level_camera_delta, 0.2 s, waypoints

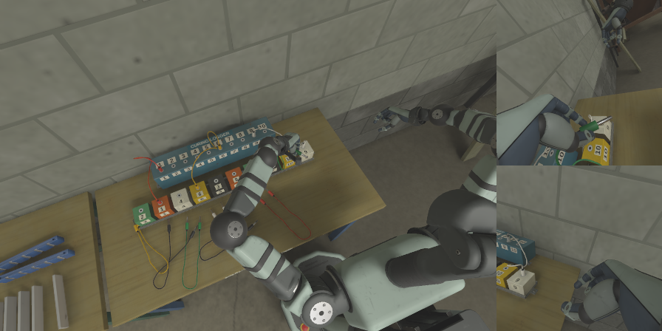R 444 840 594, -56 82 -14, -24 1 97, 15, tips 13 20 104, 12 59 106, 6 36 62, -8 34 55. L 125 838 492, 30 95 -3, -42 11 -90, 3, tips 14 -28 105, 13 -50 106, 5 -38 55, -8 -35 49. Base. Camera 1915, -6 89 46, 100 6 0

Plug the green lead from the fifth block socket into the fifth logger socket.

R500500500500500500499t500499500i500500500m500500500r500500500 L470456503506503510497t500492498i501508498m500500500r500501500 B500500500
